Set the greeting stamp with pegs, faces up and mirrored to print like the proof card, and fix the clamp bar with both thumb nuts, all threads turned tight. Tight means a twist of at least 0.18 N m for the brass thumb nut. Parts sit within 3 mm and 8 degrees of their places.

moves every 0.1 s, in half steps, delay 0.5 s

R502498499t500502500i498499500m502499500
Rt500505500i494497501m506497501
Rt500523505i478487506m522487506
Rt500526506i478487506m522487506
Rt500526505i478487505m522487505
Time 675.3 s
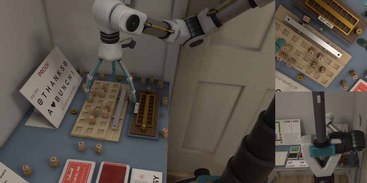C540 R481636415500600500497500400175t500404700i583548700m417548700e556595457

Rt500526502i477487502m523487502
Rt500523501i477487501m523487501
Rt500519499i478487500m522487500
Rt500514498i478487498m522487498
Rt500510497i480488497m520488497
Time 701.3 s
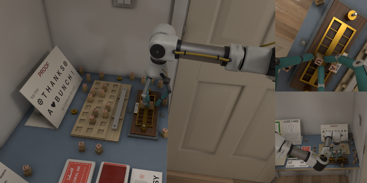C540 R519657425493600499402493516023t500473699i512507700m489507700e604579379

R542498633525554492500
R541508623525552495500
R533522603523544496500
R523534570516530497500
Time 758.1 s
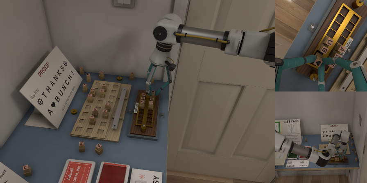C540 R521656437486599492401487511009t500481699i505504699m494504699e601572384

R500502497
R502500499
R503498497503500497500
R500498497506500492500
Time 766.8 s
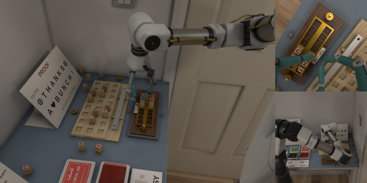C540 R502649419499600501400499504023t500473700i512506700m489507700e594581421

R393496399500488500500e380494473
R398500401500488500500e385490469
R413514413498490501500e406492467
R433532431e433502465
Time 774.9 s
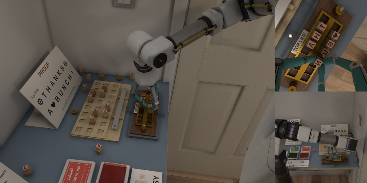C540 R520658418518598509598483489009t500481699i505505700m494504699e591557433

R502506499498500501500t500509499i500493499m502494499
Rt500511497m502494498
hold
hold
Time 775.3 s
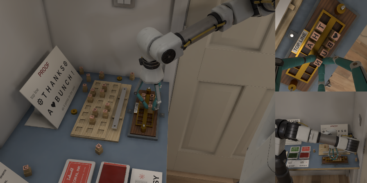C540 R521659419509600501599492490011t500480700i506505700m494505700e597553433

Rt500486500i507504500m493504500
Ri511506500m490506500
Rt500486500i511506500m488507501
Rt500496500i505503500m495503501
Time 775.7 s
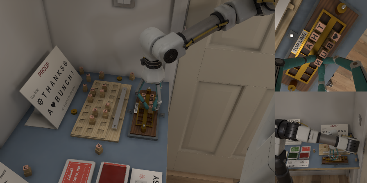C540 R521660419507600500599493490010t500481701i507504700m494504700e599552433

Rt500504500i497498500m502498500
Rt500506500i495497500m505496500
Rt500505499m504497499
hold
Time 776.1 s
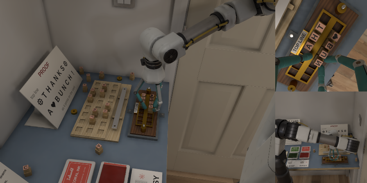C540 R521660419507600500599493490029t500469700i514508700m487508700e599553433

Ri499499500
Rt500501500
hold
hold
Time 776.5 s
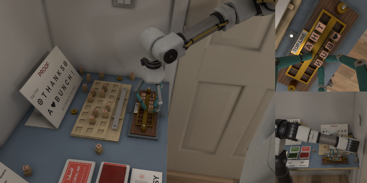C540 R521660419507600500599493490026t500471700i513508700m487507700e599553433

R502474496
R500452503
R489434530507508499500
R479438565516516497500
R465456601524522498500
R456478624530526498500e461506507
R453494637533530498500e453514506
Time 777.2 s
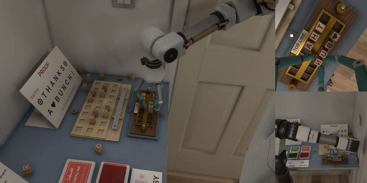C540 R521658419507600500599493490023t500474699i512507700m488507699e599552433

R451498641535530501500
R451498641537530503500
R455500638537528503500
R457508631535526504500
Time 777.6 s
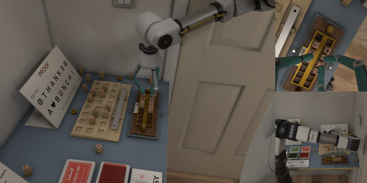C540 R516649435509599511597494478023t500474699i512506700m488507699e597550434

R462520616531522505500
R472534579522516505500
R487542540514508504500
R496534511
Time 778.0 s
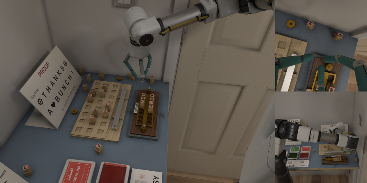C540 R509649458511596527592500462023t500474699i512506700m488507699e590553434

hold
hold
hold
hold
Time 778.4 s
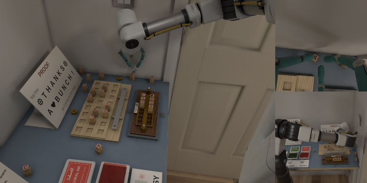C540 R503653478514591539586508450023t500474699i512506700m488507699e579558434

R500512497
R500528497
R500542497
R502540499
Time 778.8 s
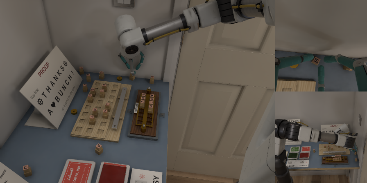C540 R502657479513590541586510450023t500474699i512506700m488507699e578560433

R502526499
hold
hold
hold
Rt500509500i494497500m506496500
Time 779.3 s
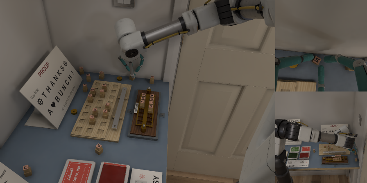C540 R502661479513590541586510451023t500474699i512506700m488507699e577562432

hold
Rm505497500
Rt500505499i496497499m504497499
Rt500507499i496495499m506495499
Rt500510498i495494498m507493498
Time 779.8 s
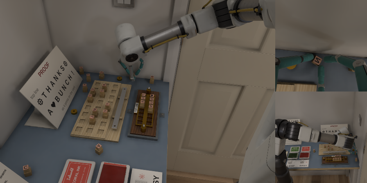C540 R502665479513590541586510451022t500474699i511506700m489507699e576564431

Rt500512498i495493498m507491498
Rt500513496i495492496m507489496
Rt500514496i494491496m507487495
hold
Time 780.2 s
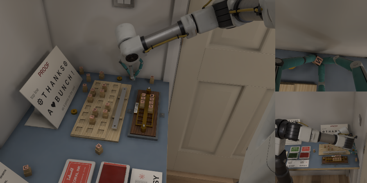C540 R502664479513590541586510451012t500480700i506505700m493505700e576564431

hold
R507496484497500497500
R511496470496500493500
R517496455495500491500
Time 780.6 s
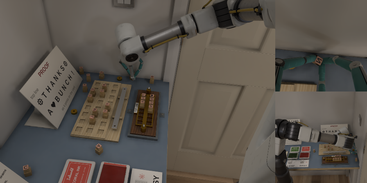C540 R502664479513590541586510451010t500481700i506504700m494505701e576564432

R519496448494500490500
R522496445492500488500
R520496446491500487500
R518498453492500488500
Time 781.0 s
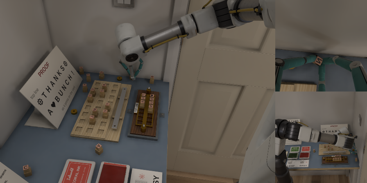C540 R502664479514590541586509451010t500481700i505504700m494505701e576564432

R515500459494500490500
R511500473
hold
hold
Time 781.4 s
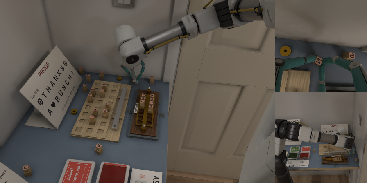C540 R506664469520591537587501451009t500481700i505504700m495505701e577564432

hold
hold
Rt500487500i507504500m493504500
Rt500488499i511506500m489506500
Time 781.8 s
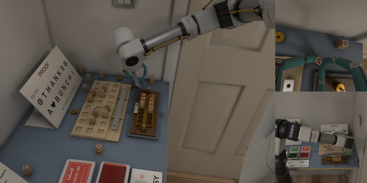C540 R509664463525591534587495451009t500481700i505504700m495505700e576564431

Rt500488499i511507500m489507500
Ri504503500m495503500
Rt500502500i498498500m502498500
Rt500504501i496497500m504496500
Rt500504500i497497500
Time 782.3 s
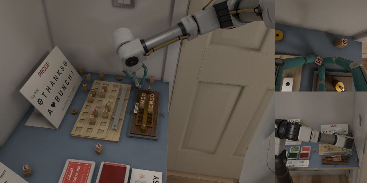C540 R509664463525591534587495450010t500480700i506504700m495505700e576564431

Rt500503500m502498499
Ri499499500
hold
hold
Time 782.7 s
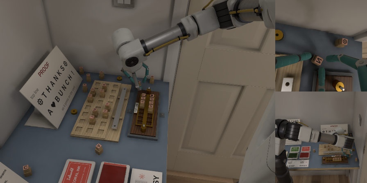C540 R509665463525591534587495451032t500469699i515510700m485510700e576564431

R500472497
R500444497501504502500
R500416500502520509500e517462514
R501412502506542519500
R500432503509572529500
R500460503511594538500
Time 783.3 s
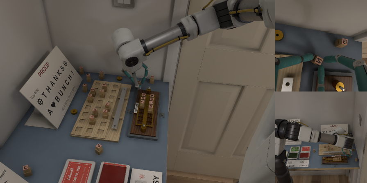C540 R509665463525591534587495451022t500474699i511507700m489506699e576564431

R497484503512608542500
R498492504512614542500
R498494504511618541500
R498496504508620538500
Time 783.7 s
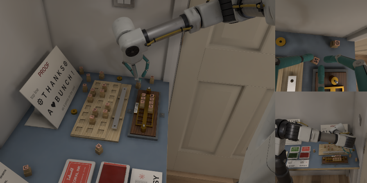C540 R509652463523592532578502438022t500474699i511507700m489506699e580558434

R498496504507620536500
R498496504504620533500e514500498
R500496506503620531500
R500496506500622528500
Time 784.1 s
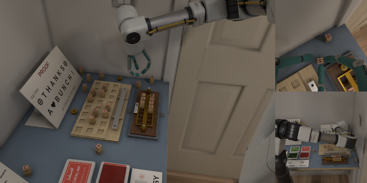C540 R508649464519595526531519407022t500474699i511507700m489506699e583558433

R498498504499622527500
R498496504497622524500
R498496504496622519500
R498498504494622518500
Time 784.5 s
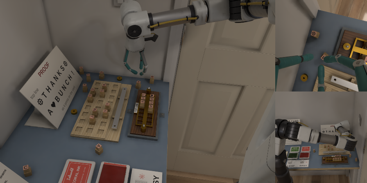C540 R507649464514597518457522413022t500474699i511507700m489506699e586560433

R497512503492618515500e505508496
R498528504492608512500
R498542501494576508500
R502546499497540505500
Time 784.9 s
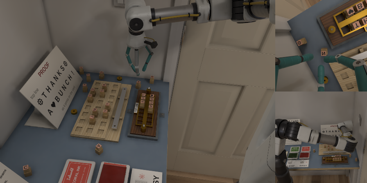C540 R507649465507599510407510466022t500474699i511507700m489506699e588560432

R500534497500514503500
hold
hold
hold
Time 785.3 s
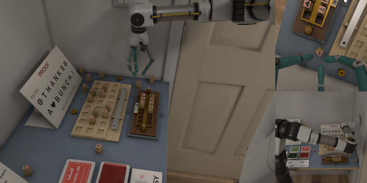C540 R506652466501600501409501542022t500474699i511507700m489506699e589563431

R502508496500496500500
R502522496500494500500
R502532496
R500530497
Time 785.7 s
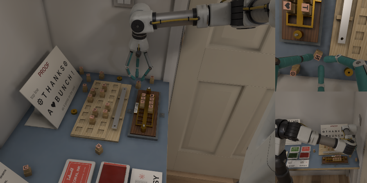C540 R505658466500600500415500552022t500474699i511507700m489506699e589565431

R500518497
R502508496
hold
hold
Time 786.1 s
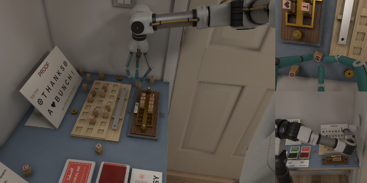C540 R506661466500600500414500550022t500474699i511507700m489506699e588566430

R500496497
hold
hold
hold
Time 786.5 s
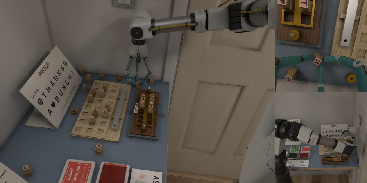C540 R505664466500600500413500550022t500474699i511507700m489506699e587567430

R500496497
hold
hold
R500496497t500509500i494497500m505497500
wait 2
Rt500505500i497497500m504498500
Rt500507499i496495499m505496500
Rt500509498i494493498m506495499
Rt500510497i493492496m506494498
